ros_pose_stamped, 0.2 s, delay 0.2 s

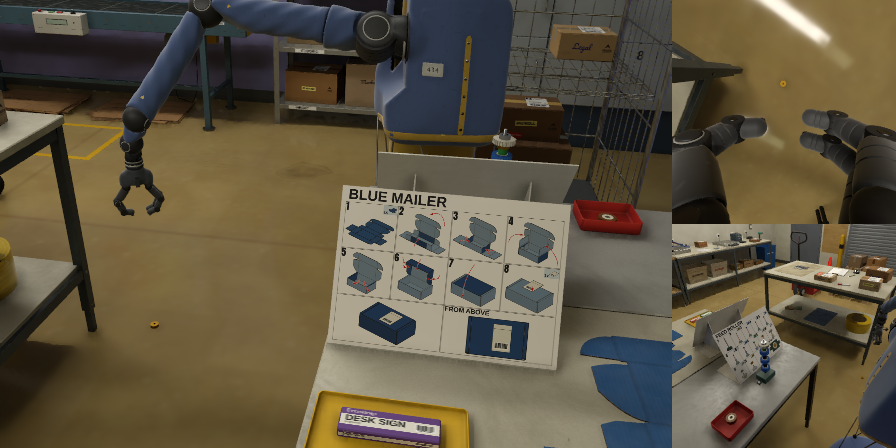R 192 -1038 489, 0 0 -100, -41 91 0, 40, tips 0 -32 158, 15 30 160, -15 31 160. Base. Camera 2180 -265 1529, -88 -4 -47, -5 100 2
pose: {position: {x: 0.1923, y: -1.0384, z: 0.4891}, orientation: {x: 0.210, y: -0.978, z: 0.000, w: 0.000}}
gripper: {position: 0.0399}
thumb: {thumb_x: 0.0000, thumb_y: -0.0319, thumb_z: 0.1583}
index: {index_x: 0.0152, index_y: 0.0303, index_z: 0.1605}
middle: {middle_x: -0.0152, middle_y: 0.0308, middle_z: 0.1598}
base: {forward: 0.0000, left: 0.0000, turn_left: 0.000}

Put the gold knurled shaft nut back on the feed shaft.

pose: {position: {x: 0.1922, y: -1.0380, z: 0.4697}, orientation: {x: 0.210, y: -0.978, z: 0.000, w: 0.000}}
gripper: {position: 0.0406}
thumb: {thumb_x: 0.0000, thumb_y: -0.0327, thumb_z: 0.1586}
index: {index_x: 0.0152, index_y: 0.0306, index_z: 0.1607}
middle: {middle_x: -0.0152, middle_y: 0.0312, middle_z: 0.1600}
